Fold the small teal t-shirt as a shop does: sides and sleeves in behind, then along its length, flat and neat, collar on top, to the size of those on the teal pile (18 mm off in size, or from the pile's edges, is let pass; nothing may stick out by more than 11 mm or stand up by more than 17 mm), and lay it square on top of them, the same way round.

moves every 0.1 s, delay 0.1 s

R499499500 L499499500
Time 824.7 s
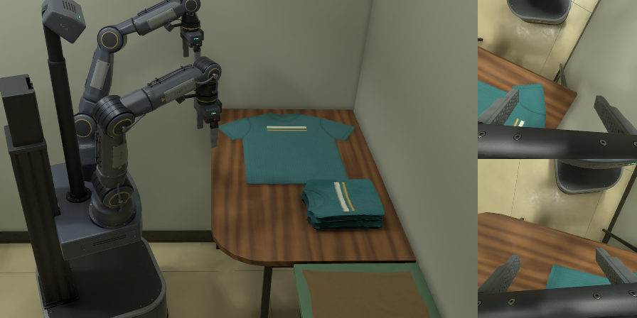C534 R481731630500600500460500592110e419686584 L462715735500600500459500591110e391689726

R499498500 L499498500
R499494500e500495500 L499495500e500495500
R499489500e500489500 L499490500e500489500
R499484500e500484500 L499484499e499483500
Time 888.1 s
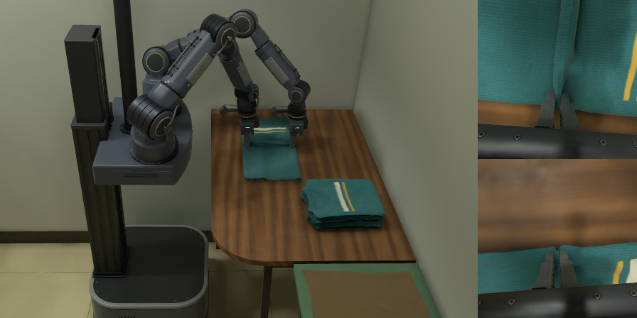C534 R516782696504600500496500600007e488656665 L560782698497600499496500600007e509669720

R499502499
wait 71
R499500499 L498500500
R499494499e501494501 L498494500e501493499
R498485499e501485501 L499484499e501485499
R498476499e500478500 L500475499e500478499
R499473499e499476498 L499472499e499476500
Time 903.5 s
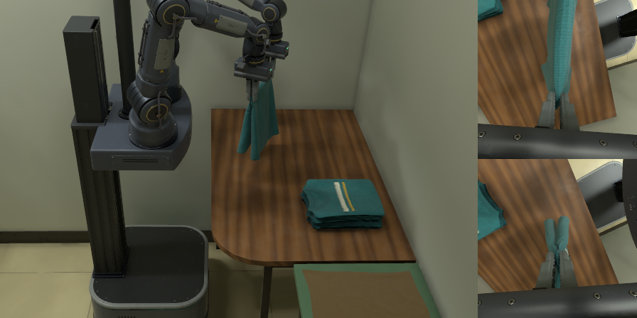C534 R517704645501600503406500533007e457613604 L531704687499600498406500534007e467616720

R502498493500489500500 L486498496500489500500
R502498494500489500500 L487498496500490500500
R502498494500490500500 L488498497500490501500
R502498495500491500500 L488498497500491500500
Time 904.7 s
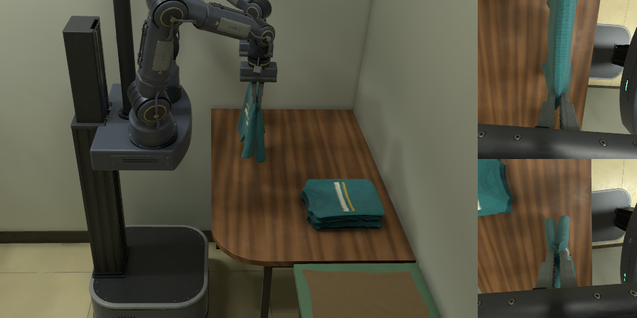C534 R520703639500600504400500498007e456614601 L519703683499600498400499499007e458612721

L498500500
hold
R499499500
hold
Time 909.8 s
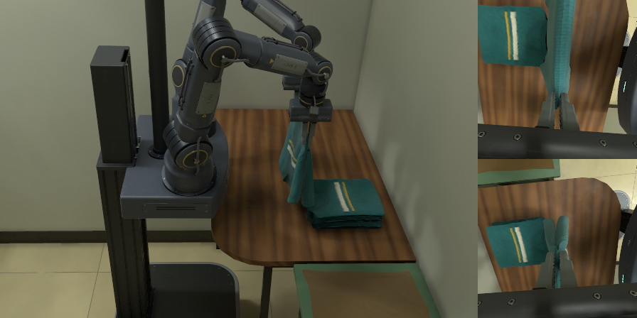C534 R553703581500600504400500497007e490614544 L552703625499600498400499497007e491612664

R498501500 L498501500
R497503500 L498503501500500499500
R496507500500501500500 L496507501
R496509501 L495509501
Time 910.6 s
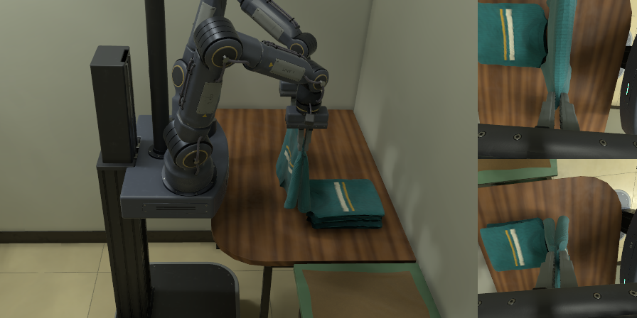C534 R551709582500600504400500497007e491614544 L550709626500600498400500497007e491612663

R496512501 L495512501
R497510501 L497510501
R499508501 L500508501
R501508501 L502508501
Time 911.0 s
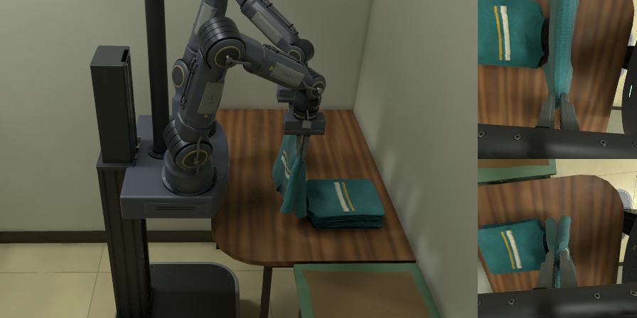C534 R550714582500600504400500497007e493614545 L549714626500600498400500497007e492613662

R504507501 L504507501
R506506501 L505506501
R508505501 L507505501
R508504501 L508504501
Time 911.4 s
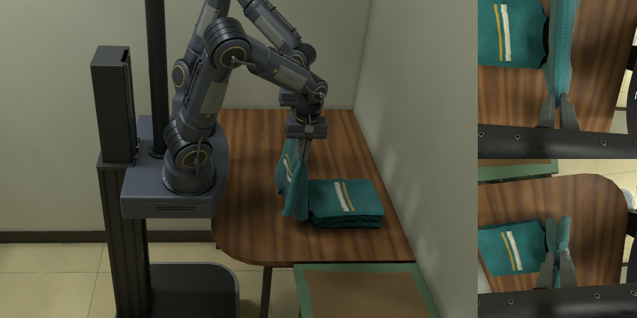C534 R552717582500600504400500497007e496615546 L551717626500600498400500497007e495614660

R509503501 L509503501
R509502501 L509503501
R511502501 L511502501
R512502501 L512501501
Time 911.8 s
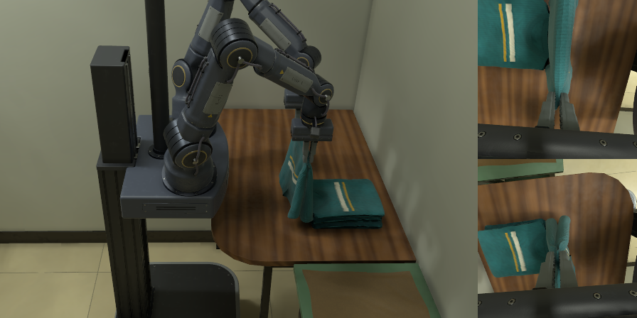C534 R556719582500600504400500497007e500616548 L555719626500600498400500497007e498615659

R513501501 L513501502
R514501502 L514502502
R514501502 L515502502
R515501502 L515502501
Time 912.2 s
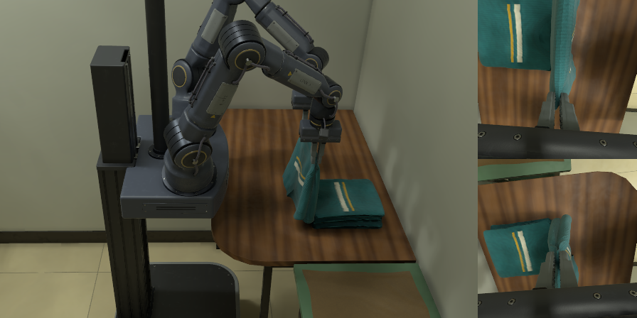C534 R563720583500600504400500498007e504617549 L561720626500600498400500497007e502617657

R515502501 L515501501
R515503501 L514502501
R514504501 L514504502
R514505502 L514506502
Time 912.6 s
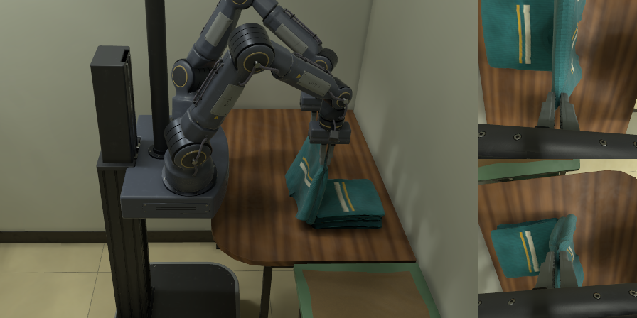C534 R569721583500600504400500497007e509620551 L568721627500600498400500497007e507619655

R514507502 L514508501
R514510501 L514510501
R514511501 L514511501
R514512501 L514512502
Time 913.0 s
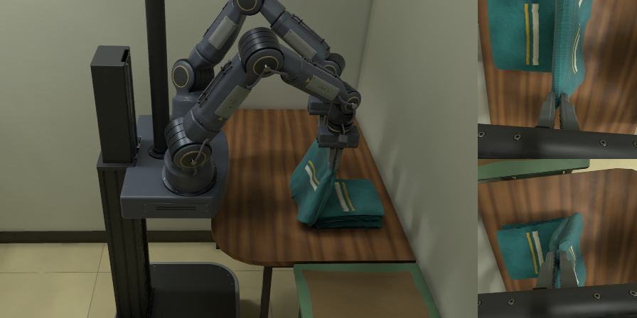C534 R576725583500600504400500497007e515623553 L574725627500600498400500497007e512623653

R514514501 L515513502
R515515501 L515514501
R515515501 L514515501
R514514502 L513515501
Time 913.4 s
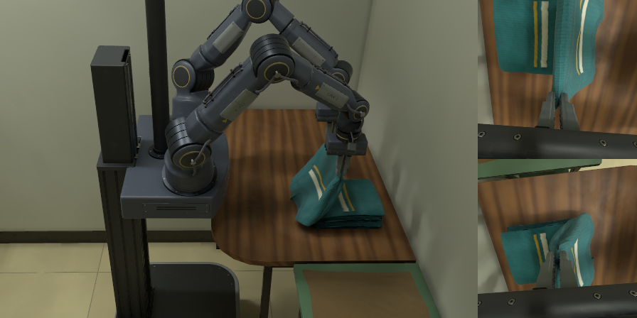C534 R582731583500600504400500497007e522627555 L581731627500600498400500497007e519628651

R514514502 L514515502
R514514502 L514514502
R514514501 L515514502
R514514501 L515514501
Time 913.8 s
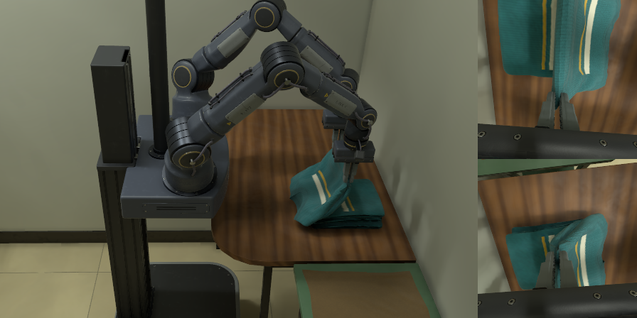C534 R589737583500600504400500497007e529632556 L587737627500600498400500497007e525633649

R514514501 L514515501
R514516502 L514516501
R515516501 L514516502
R515516501 L514516502
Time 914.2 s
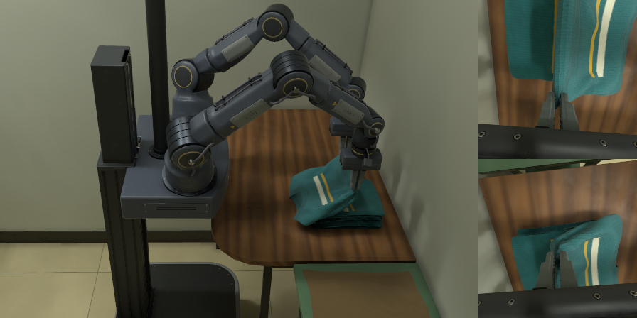C534 R595744584500600504400500497007e535638558 L594744627500600498400500497007e531640648

R514515501 L514515501
R513516502 L514516501
R513515501 L513515501
R513513501 L512514502
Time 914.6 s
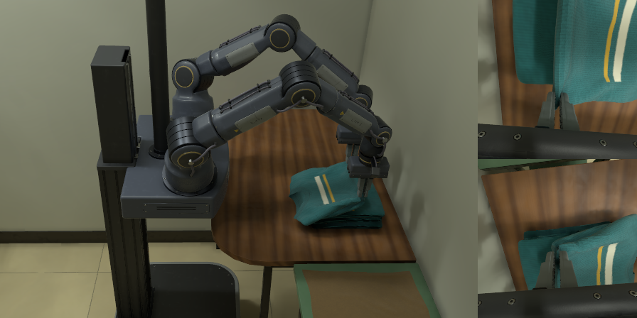C534 R601751584500600504400500497007e540646560 L600751627500600498400500497007e536648647

R512512501 L512512502
R511511502 L512510501
R511510501 L511510501
R511509501 L511510501
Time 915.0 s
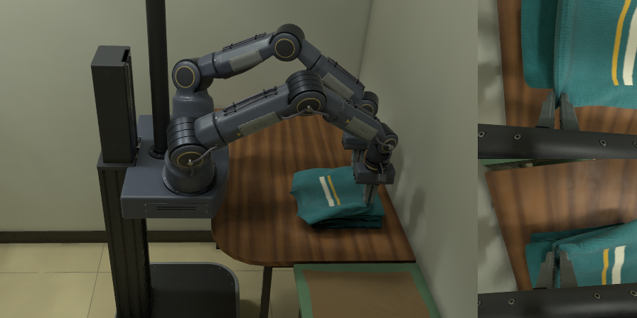C534 R607756584500600504400500497007e545652561 L605756628500600498400500497007e540655646

R511508501 L511509501
R511508501 L511508502
R511509501 L510508502
R510508501 L510508501
